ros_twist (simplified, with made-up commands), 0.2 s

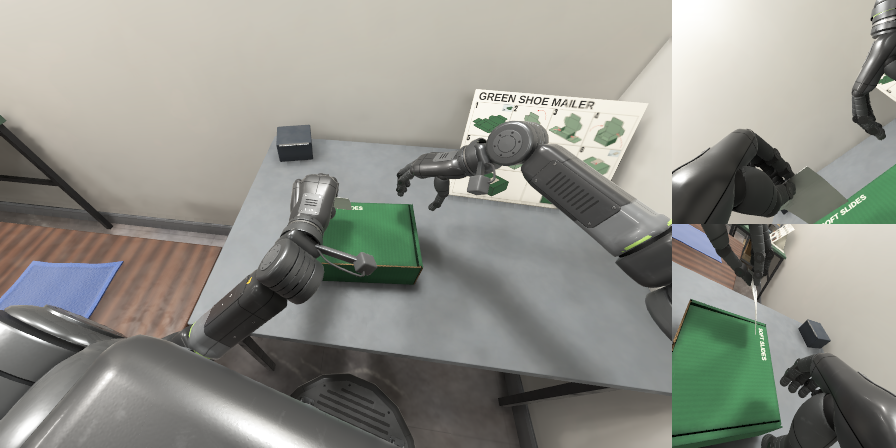R 537 5 172, 2 8 -100, 24 97 8, 60, tips 15 9 124, 21 85 125, 4 84 125, -12 85 121, -27 87 109. L 426 174 223, 68 13 -72, -71 -13 -69, 0, tips 15 -42 124, 21 -52 125, 4 -53 125, -12 -49 120, -28 -49 109. Base. Head 20 51. Camera 74 27 624, 57 22 -79, 35 -94 -1

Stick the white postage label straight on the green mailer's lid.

right_twist: {linear: {x: -0.001, y: -0.003, z: 0.001}, angular: {x: 0.00, y: 0.00, z: 0.00}}
right_gripper: {position: 0.060}
right_thumb: {thumb_x: 0.000, thumb_y: 0.000, thumb_z: 0.000}
right_index: {index_x: 0.000, index_y: 0.000, index_z: 0.000}
right_middle: {middle_x: 0.000, middle_y: 0.000, middle_z: 0.000}
right_ring: {ring_x: 0.000, ring_y: 0.000, ring_z: 0.000}
right_little: {little_x: 0.000, little_y: 0.000, little_z: 0.000}
left_twist: {linear: {x: -0.006, y: -0.130, z: -0.042}, angular: {x: 0.14, y: -0.48, z: 0.08}}
left_gripper: {position: 0.000}
left_thumb: {thumb_x: 0.000, thumb_y: 0.000, thumb_z: 0.000}
left_index: {index_x: 0.000, index_y: 0.000, index_z: 0.000}
left_middle: {middle_x: 0.000, middle_y: 0.000, middle_z: 0.000}
left_ring: {ring_x: 0.000, ring_y: 0.000, ring_z: 0.000}
left_little: {little_x: 0.000, little_y: 0.000, little_z: 0.000}
cmd_vel: {linear: {x: 0.000, y: 0.000}, angular: {z: 0.00}}
head: {pan: 0.00, tilt: 0.00}
